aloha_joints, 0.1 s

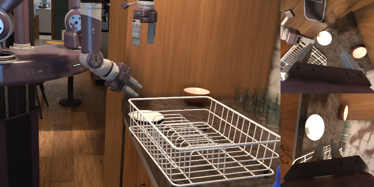R joints -47 35 29 114 -20 -54 80, 333 197 133, 33 76 -56, 5 58 81, 24. L joints 24 -3 3 131 0 49 -24, 293 293 302, 0 0 -100, 0 100 0, 94. Torso joints 856. Camera 994 -825 454, -51 82 -26, 84 54 6
[0.419, -0.049, 0.047, 2.286, 0.000, 0.859, -0.419, 1.00, -0.826, 0.610, 0.506, 1.992, -0.341, -0.943, 1.398, 0.26, 0.856]

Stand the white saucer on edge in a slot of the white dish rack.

[0.419, -0.048, 0.047, 2.285, 0.000, 0.859, -0.419, 1.00, -0.824, 0.733, 0.584, 1.933, -0.342, -1.128, 1.440, 0.26, 0.856]
